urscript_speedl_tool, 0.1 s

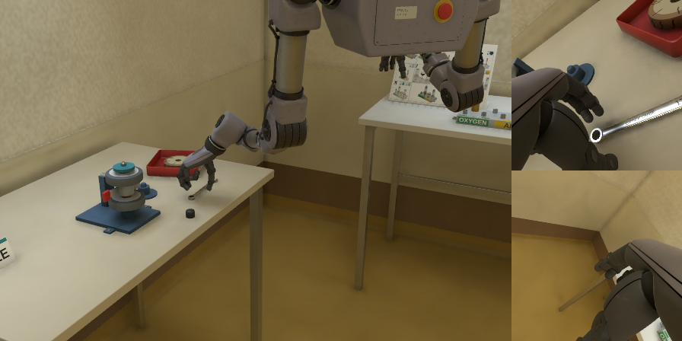R 450 412 1909, 0 100 0, -33 0 94, 96, tips 15 -12 123, 26 105 124, 5 106 125, -16 106 122, -40 102 103. L -174 698 1629, 0 100 0, 98 0 -20, 50, tips 15 -14 124, 23 -79 126, 5 -79 125, -11 -40 66, -27 -38 60. Base. Camera 737, 0 37 93, 100 0 0

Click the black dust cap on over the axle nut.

speedl(in_tool([0.000, 0.000, 0.000, 0.00, 0.00, 0.00]), a=5) # right
rq_move(0) # right
set_thumb([0.000, 0.000, 0.000]) # right
set_index([0.000, 0.000, 0.000]) # right
set_middle([0.000, 0.000, 0.000]) # right
set_ring([0.000, 0.000, 0.000]) # right
set_little([0.000, 0.000, 0.000]) # right
speedl(in_tool([-0.140, 0.012, -0.028, 0.00, 0.00, 0.00]), a=5) # left
rq_move(129) # left
set_thumb([0.000, 0.039, 0.000]) # left
set_index([0.002, -0.015, 0.000]) # left
set_middle([0.000, -0.016, 0.000]) # left
set_ring([0.000, 0.000, 0.000]) # left
set_little([0.000, 0.000, 0.000]) # left
set_base([0.000, 0.000, 0.00])
